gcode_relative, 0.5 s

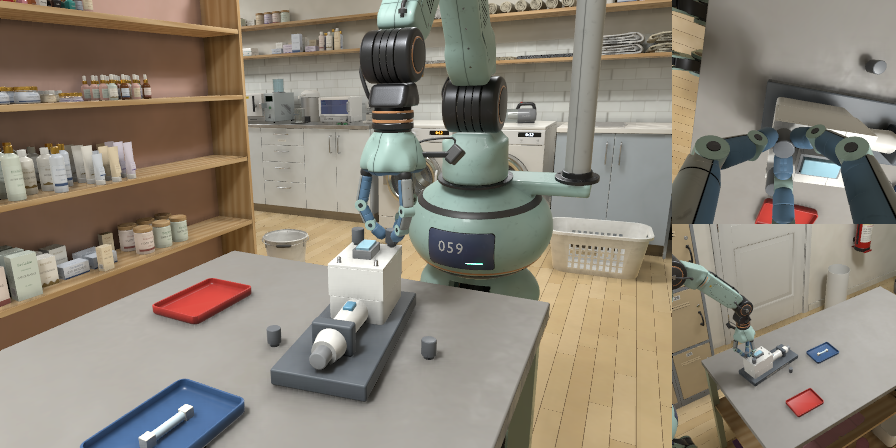R 424 -5 933, 1 0 -100, 98 -20 1, 14, tips 0 -15 146, 13 8 146, -14 7 146. Base. Camera 1120 284 1145, -85 -47 -26, -48 88 -3

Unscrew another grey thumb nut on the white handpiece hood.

G91 G1 X-0.4 Y-0.2 Z0.1 A-0.2 B0.4 C64.2 S0.0
M100 (index) -0.5 -1.3 -0.7
M100 (middle) 0.4 1.3 -0.2
